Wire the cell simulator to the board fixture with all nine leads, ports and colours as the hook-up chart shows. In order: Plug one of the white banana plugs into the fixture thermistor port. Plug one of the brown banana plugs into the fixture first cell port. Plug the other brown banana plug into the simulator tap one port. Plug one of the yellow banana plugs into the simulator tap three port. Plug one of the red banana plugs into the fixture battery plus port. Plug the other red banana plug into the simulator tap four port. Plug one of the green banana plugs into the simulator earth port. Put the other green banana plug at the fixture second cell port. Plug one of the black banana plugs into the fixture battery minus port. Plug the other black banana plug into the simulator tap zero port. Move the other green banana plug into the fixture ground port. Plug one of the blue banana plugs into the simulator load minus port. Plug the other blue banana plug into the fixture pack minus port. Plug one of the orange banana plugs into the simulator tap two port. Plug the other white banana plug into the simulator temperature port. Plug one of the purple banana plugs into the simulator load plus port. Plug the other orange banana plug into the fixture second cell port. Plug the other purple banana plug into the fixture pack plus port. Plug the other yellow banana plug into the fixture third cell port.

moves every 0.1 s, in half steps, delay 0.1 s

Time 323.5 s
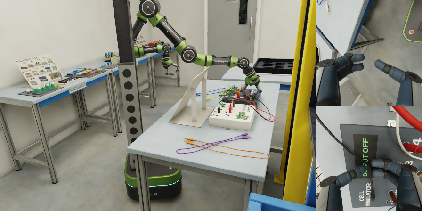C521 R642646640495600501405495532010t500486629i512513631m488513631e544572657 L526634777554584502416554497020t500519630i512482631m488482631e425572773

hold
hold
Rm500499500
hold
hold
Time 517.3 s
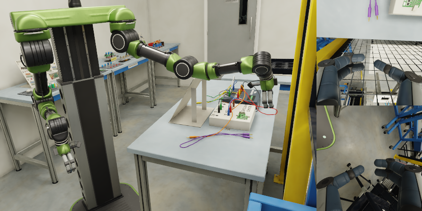C521 R385674496531584455547445430020t500481629i512518630m488518631e329611581 L622617522514599494548498588019t500519630i512483631m488483630e530569551

L400618534508500513500
L407612532
L419600527
L440582520
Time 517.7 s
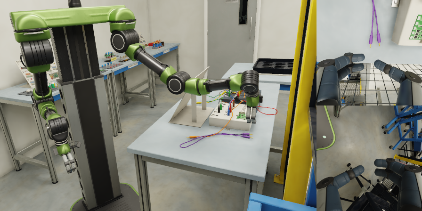C521 R385674496531584455547445430020t500481629i512518630m488518631e329611581 L605637527506600499549498587019t500519630i512483631m488483630e520589554

L459564514
L478536507
L490516503
L496502501
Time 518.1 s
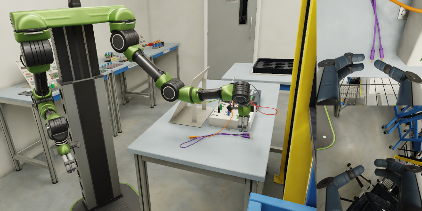C521 R385674496531584455547445430020t500481629i512518630m488518631e329611581 L599648529506600499549498587019t500519630i512483631m488483630e513599558

hold
hold
L501518503
L505538504
L506552506499500502500
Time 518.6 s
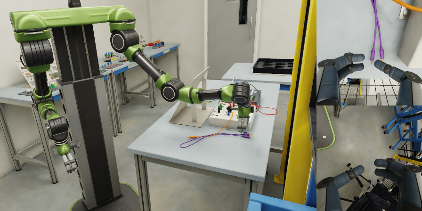C521 R385674496531584455547445430020t500481629i512518630m488518631e329611581 L599650529506600499549498587019t500519630i512483631m488483630e513599558

L506548506
L503538505
L499530504
L497524501
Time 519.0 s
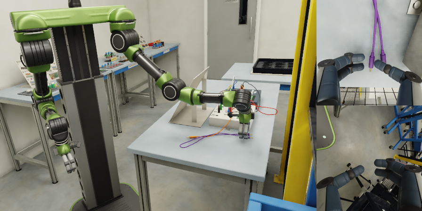C521 R385674496531584455547445430020t500481629i512518630m488518631e329611581 L600658530505600499549499587019t500519630i512483631m488483630e514598558

L497520501
hold
hold
hold
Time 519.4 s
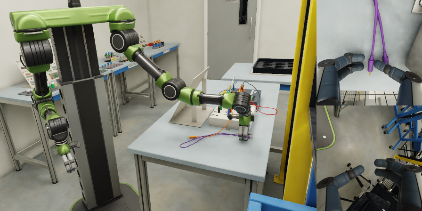C521 R385674496531584455547445430020t500481629i512518630m488518631e329611581 L600660530505600499549499587018t500518629i512483630m488483630e514598558

Lt500497501i500504500m500504500
Lt500496501i500505500m500505500
Lm500505500
Lt500496501i500505500m500505500
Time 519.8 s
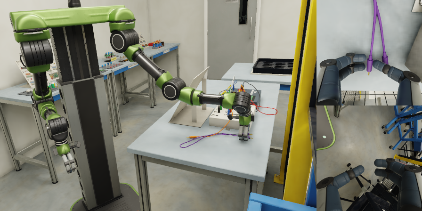C521 R385674496531584455547445430020t500481629i512518630m488518631e329611581 L601660530505600499549498587012t500515628i512486630m488486631e514598558

Lt500496501i500504500m500505500
Lt500501501i500504500m500501500
Lt500499500i500501500m500501499
L496508501t500496498i500503498m500504497
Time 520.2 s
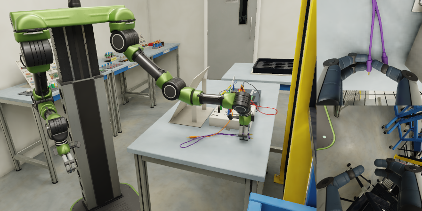C521 R385674496531584455547445430020t500481629i512518630m488518631e329611581 L600660530505600499549498587007t500513629i512490631m488488631e514598558

Lt500493496i500504497m500506496
Lt500492496i500505497m500506497
hold
hold
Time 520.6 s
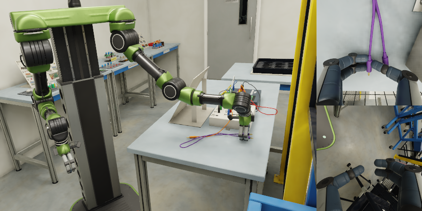C521 R385674496531584455547445430020t500481629i512518630m488518631e329611581 L600661530505600499549499587005t500512627i512490629m488489630e514598558

R499496502 L496502501t500494497
R499486502e500486500 L496490501m500506497e498486499
R497468501e500468500 L496474501e498470499
R497452501e502454501 L497452501e500454500
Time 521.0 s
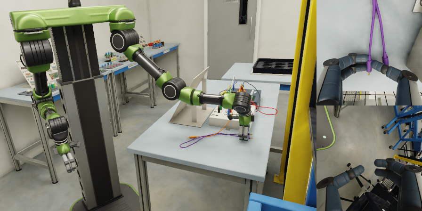C521 R385672496531584455547445430020t500481629i512518630m488518631e329611580 L600660530505600499549499587005t500512627i512490629m488489630e514598558

R497438501e500448500 L497436501e500450500
R497438501e500448500 L497434503e500448500
R497442501e501448498 L497440501e500446500
R498446499e503448499 L497444501e501446498
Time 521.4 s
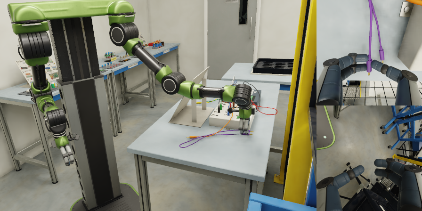C521 R385662496531584455547445430020t500481629i512518630m488518631e329602581 L600650530505600499549499587005t500512627i512490630m488489630e514590558

R498448499e501448498 L498444499e501446498
R498448499e501448498 L498444499e501446498
R497450501e500448500 L497446501e501446498
R497450501e500448500 L497448501e501446498
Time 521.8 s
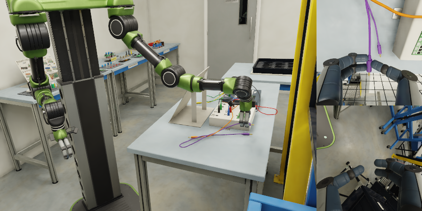C521 R385653495531584455547445430020t500481629i512518630m488518631e329593581 L600641530505600499549499587005t500512627i512490630m488489630e514580558

R497458501e501448498 L497456501e501446498
R497472501e501460498 L497470501e503456499
hold
hold
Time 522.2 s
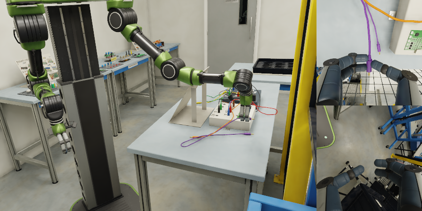C521 R385646496531584455547445430020t500481629i512518630m488518631e329584581 L600634530505600499549499587005t500512627i512490630m488489630e514571558

hold
hold
hold
hold
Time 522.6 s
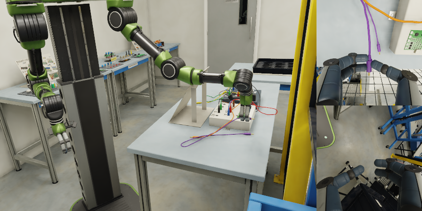C521 R385646496531584455547445430020t500481629i512518630m488518631e329584581 L600634530505600499549499587005t500512627i512490630m488489630e514571558

hold
L496494499497492497500
L495490496489484494500
L494482492478468490500
L493474489468456487500
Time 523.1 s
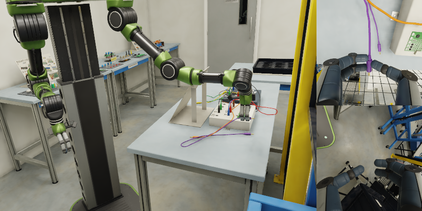C521 R385646496531584455547445430020t500481629i512518630m488518631e329584581 L600634530507600496544501590005t500512627i512490630m488489630e514571558

L491468489463446485500
L487464489460440486500
L485462489458438486500
L485460489456438487500
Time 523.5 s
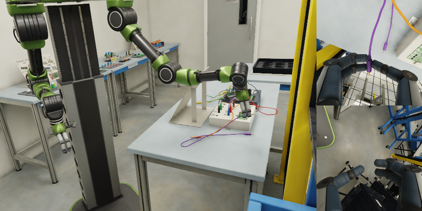C521 R385646496531584455547445430020t500481629i512518630m488518631e329584581 L599628527520596478514519597005t500512627i512490630m488489630e510576562

L483460488456438487500
L483458488453440488500
L481456487453440490500
L479456487452440492500
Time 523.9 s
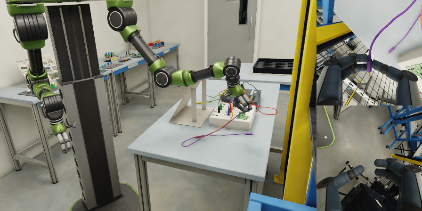C521 R385646496531584455547445430020t500481629i512518630m488518631e329584581 L597622524539585465481545587005t500512627i512490630m488489630e504583567

L477456486451442494500
L477458486449442495500
L477456486448444497500
L479456487447444501500t500494498i500506497
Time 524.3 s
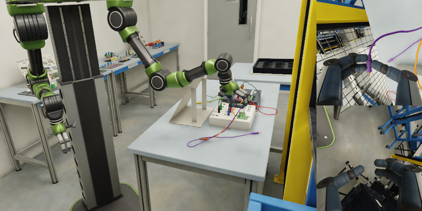C521 R385646496531584455547445430020t500481629i512518630m488518631e329584581 L594614522556572458457568559005t500512627i512490630m488489630e498588571

L479454487446444505500
L479454488446446509500
L479454488446446511500
L479452488444448515500
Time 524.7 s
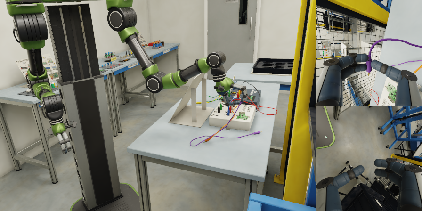C521 R385646496531584455547445430020t500481629i512518630m488518631e329584581 L591606519568560458441579518005t500512628i512490630m488489630e492592574

L479452488445450519500
L480450489445452524500
L480448491446454528500i500505497m500505498
L478448490445456532500t500496498i500504498m500504499
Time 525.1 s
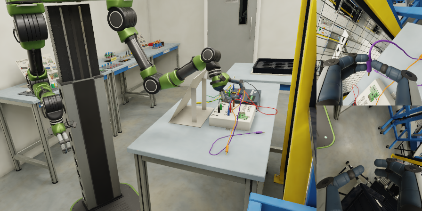C521 R385646496531584455547445430020t500481629i512518630m488518631e329584581 L588598517574555461434570474005t500512628i512490630m488489630e489594576

L476448490446460534500
L476452490450464534500
L480460491461472529500m500505498
L485472495471482522500
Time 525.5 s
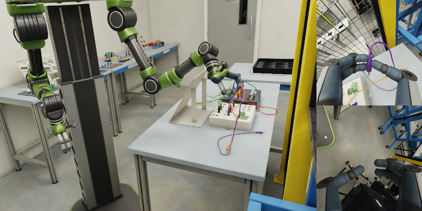C521 R385646496531584455547445430020t500481629i512518630m488518631e329584581 L584590515572558462433543439005t500512628i512490630m488489631e489594577

L491482497
hold
hold
L497498501500500500500
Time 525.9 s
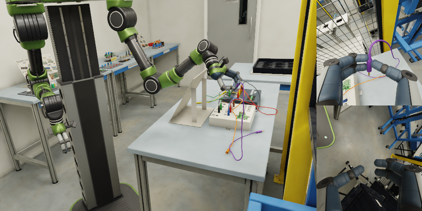C521 R385646496531584455547445430020t500481629i512518630m488518631e329584581 L583587514570560460434532432005t500512628i512490630m488489631e489594578

hold
hold
hold
hold
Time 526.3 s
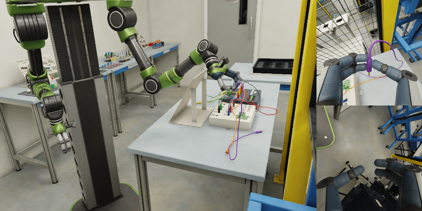C521 R385646496531584455547445430020t500481629i512518630m488518631e329584581 L583587514570560460434532432005t500512628i512490630m488489631e489594578

hold
hold
hold
B499503503
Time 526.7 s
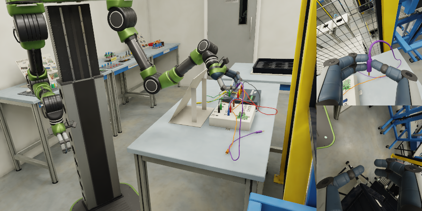C521 R385646496531584455547445430020t500481629i512518630m488518631e329584581 L583587514570560460434532432005t500512628i512490630m488489631e489594578

B495512512
B490524523
B485536534
L508502515497500501500 B481546544
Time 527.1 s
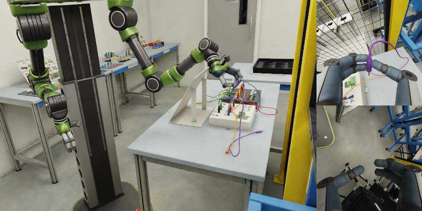C521 R392647500533584457549445432020t500481629i512518630m488518631e332584583 L589586527572560464437533429005t500512629i512490630m488489631e492594585

B477554551
B475558556
B474559557
B475558557
